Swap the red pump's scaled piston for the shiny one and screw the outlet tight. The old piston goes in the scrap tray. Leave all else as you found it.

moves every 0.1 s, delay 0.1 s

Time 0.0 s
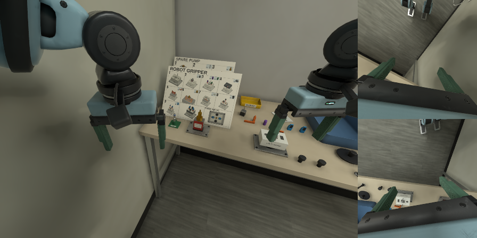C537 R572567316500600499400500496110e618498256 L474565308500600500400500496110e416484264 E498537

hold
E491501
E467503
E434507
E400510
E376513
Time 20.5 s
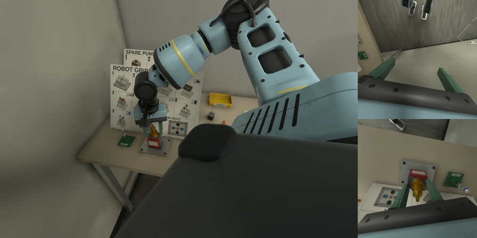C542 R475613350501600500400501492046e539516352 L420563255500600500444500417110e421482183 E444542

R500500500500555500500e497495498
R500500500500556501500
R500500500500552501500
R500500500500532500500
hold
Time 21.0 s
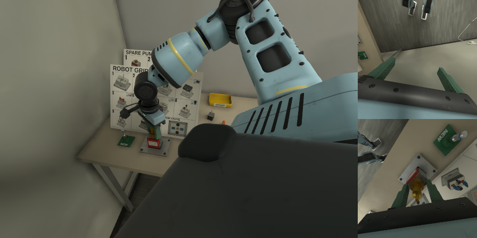C542 R475614350500600500438500578046e536512351 L419563256500600500444500417110e420482183 E444542

hold
R500500500500500500500
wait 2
R500500500500497500481
R500500500500491500500
R500500500500474500500
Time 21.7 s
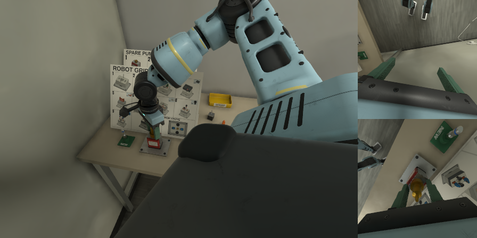C542 R475614350500600500440500580039e536512350 L419563256500600500444500417110e420482183 E444542

R500500500500457500500
R500500500500450500500
R500500500500448500500
R500500500500447500500
R500500500500447500500
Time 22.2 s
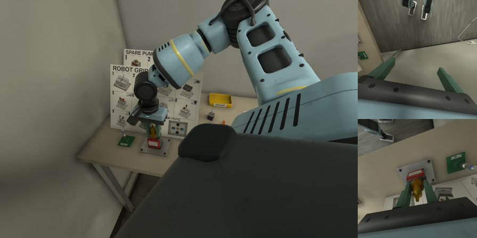C542 R475614350500600500402500517032e538515352 L419563256500600500444500417110e420482183 E444542

R500500500500448500500
R500500500500448500500
R500500500500448500500
R500500500500448500500
R500500500500448500500
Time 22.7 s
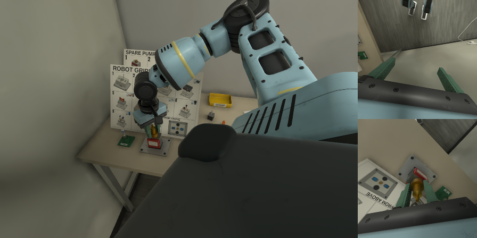C542 R475614350500600500431500427032e540519353 L419563256500600500444500417110e420482183 E444542

R501500500500448500500
R501500500500448500500
R501500500500447500500
R501500501500447500500
R501500501500448500500
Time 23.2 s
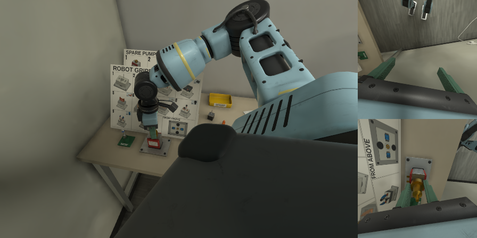C542 R475613350500600499523499403032e542521354 L419563256500600500444500417110e421482183 E444542

R501500501501448500500
R501500501501448500500
R501500501500448500500
R501500501500448500500
R501500501501447500500
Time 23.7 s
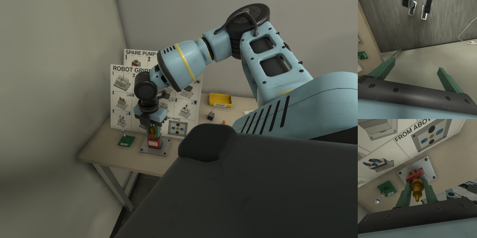C542 R475613350500600499594499465032e543523355 L419563256500600500444500417110e421482183 E444542

R501500501501447500500e504507502
R501500501500448500500
R501500501500448500500
R501500501500448500500
R501500501500451500500
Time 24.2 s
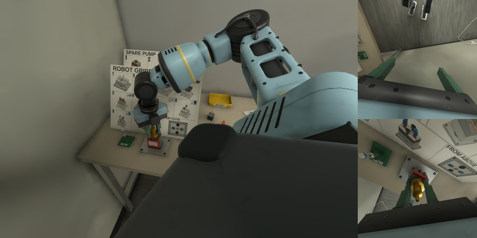C542 R475614350501600500580500560032e544526355 L419563256500600500444500417110e420482183 E444542

R500500501500470500500
R500500501500489500500
hold
hold
R501500501500510500513
